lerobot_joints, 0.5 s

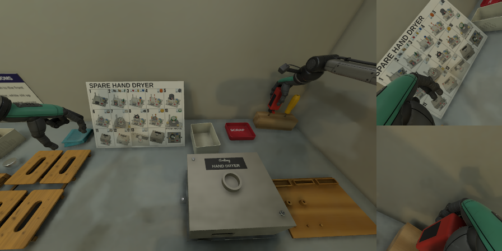R joints 113 50 -116 52 101 -49 9, 684 -459 168, 0 1 -100, 99 -13 0, 52, tips 15 13 124, 21 80 125, 4 81 125, -13 81 122, -28 83 109. L joints 96 99 -80 121 100 -61 -9, 424 358 198, 0 0 -100, -87 49 0, 64, tips 15 -8 125, 23 -86 126, 6 -87 126, -10 -41 66, -21 -39 60. Torso joints 242. Base. Camera 144 -3 482, 75 -3 -66, -3 -100 0
{"right_j1.pos": 112.5, "right_j2.pos": 49.9, "right_j3.pos": -115.9, "right_j4.pos": 51.8, "right_j5.pos": 101.5, "right_j6.pos": -48.5, "right_j7.pos": 8.8, "right_grip.pos": 55, "right_thumb_x.pos": 15.2, "right_thumb_y.pos": 13.2, "right_thumb_z.pos": 124.3, "right_index_x.pos": 21.2, "right_index_y.pos": 80.0, "right_index_z.pos": 125.4, "right_middle_x.pos": 4.1, "right_middle_y.pos": 81.0, "right_middle_z.pos": 125.4, "right_ring_x.pos": -12.7, "right_ring_y.pos": 81.5, "right_ring_z.pos": 121.6, "right_little_x.pos": -27.8, "right_little_y.pos": 82.8, "right_little_z.pos": 108.8, "left_j1.pos": 96.0, "left_j2.pos": 99.5, "left_j3.pos": -79.5, "left_j4.pos": 120.6, "left_j5.pos": 100.3, "left_j6.pos": -61.0, "left_j7.pos": -8.6, "left_grip.pos": 66, "left_thumb_x.pos": 15.2, "left_thumb_y.pos": -7.6, "left_thumb_z.pos": 124.7, "left_index_x.pos": 23.4, "left_index_y.pos": -85.6, "left_index_z.pos": 125.5, "left_middle_x.pos": 6.5, "left_middle_y.pos": -86.7, "left_middle_z.pos": 125.8, "left_ring_x.pos": -9.8, "left_ring_y.pos": -40.8, "left_ring_z.pos": 66.3, "left_little_x.pos": -21.3, "left_little_y.pos": -38.8, "left_little_z.pos": 59.6, "t1.pos": 242.3, "forward.pos": 0.0, "left.pos": 0.0, "turn_left.pos": 0.0}

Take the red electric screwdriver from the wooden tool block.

{"right_j1.pos": 112.5, "right_j2.pos": 49.9, "right_j3.pos": -115.9, "right_j4.pos": 51.8, "right_j5.pos": 101.5, "right_j6.pos": -48.5, "right_j7.pos": 8.8, "right_grip.pos": 38, "right_thumb_x.pos": 15.3, "right_thumb_y.pos": 21.0, "right_thumb_z.pos": 124.3, "right_index_x.pos": 21.1, "right_index_y.pos": 70.8, "right_index_z.pos": 125.4, "right_middle_x.pos": 4.2, "right_middle_y.pos": 71.7, "right_middle_z.pos": 125.4, "right_ring_x.pos": -12.7, "right_ring_y.pos": 72.2, "right_ring_z.pos": 121.7, "right_little_x.pos": -27.9, "right_little_y.pos": 71.3, "right_little_z.pos": 108.8, "left_j1.pos": 96.0, "left_j2.pos": 99.5, "left_j3.pos": -79.5, "left_j4.pos": 120.6, "left_j5.pos": 100.3, "left_j6.pos": -61.0, "left_j7.pos": -8.6, "left_grip.pos": 66, "left_thumb_x.pos": 15.3, "left_thumb_y.pos": -6.9, "left_thumb_z.pos": 124.7, "left_index_x.pos": 23.3, "left_index_y.pos": -85.4, "left_index_z.pos": 125.5, "left_middle_x.pos": 6.5, "left_middle_y.pos": -86.5, "left_middle_z.pos": 125.8, "left_ring_x.pos": -9.8, "left_ring_y.pos": -40.8, "left_ring_z.pos": 66.3, "left_little_x.pos": -20.5, "left_little_y.pos": -38.9, "left_little_z.pos": 59.5, "t1.pos": 242.2, "forward.pos": 0.1, "left.pos": 0.0, "turn_left.pos": 0.0}
